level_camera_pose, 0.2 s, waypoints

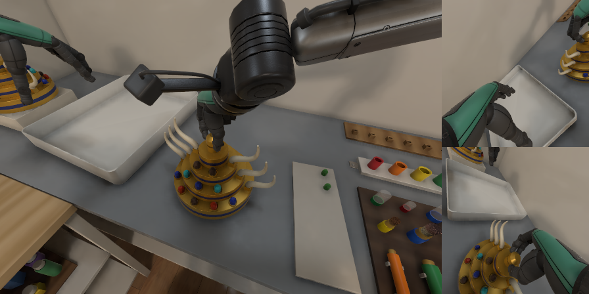R -14 247 263, -1 100 1, -30 -2 95, 24, tips 11 27 124, 24 64 124, 5 68 124, -10 42 56, -22 42 51. L -326 182 346, 0 100 0, -57 0 -82, 96, tips 15 12 123, 21 -106 124, 4 -106 125, -13 -107 122, -28 -104 102. Base. Head -3 31. Camera 405, 1 72 70, 100 -1 0
R497562316499600501470498595024t500500500i500500500m500500500r500500500l500500500 L419545337500600500443500418096t500500500i500500500m500500500r500500500l500500500 B500500500 E500500

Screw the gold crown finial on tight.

R497562316499600501468498595027t500499500i500503500m500503500l501499500
